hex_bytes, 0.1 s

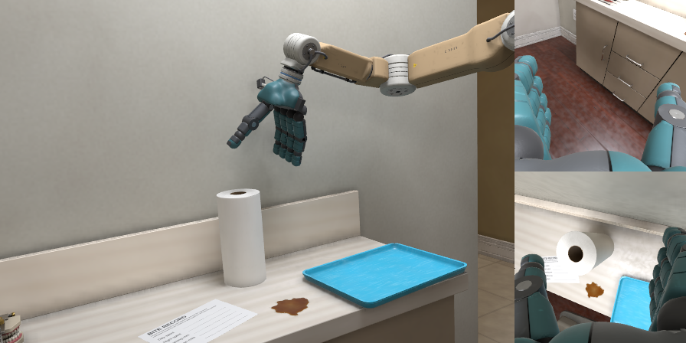R 7 125 1231, -43 90 7, 73 30 62, 156, tips 0 -96 181, 43 93 184, 14 93 184, -14 93 184, -43 93 184. L 334 380 360, -87 32 37, 34 -16 93, 156, tips 0 97 180, 43 -93 183, 14 -93 183, -14 -93 183, -43 -93 183. Camera 463, -1 15 99, 100 8 0

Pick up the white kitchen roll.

7B77AA85C7DE7F0714000800800800800800800800800800800800800800800800800800800800800800000800800800800800800800800800800800800800800800
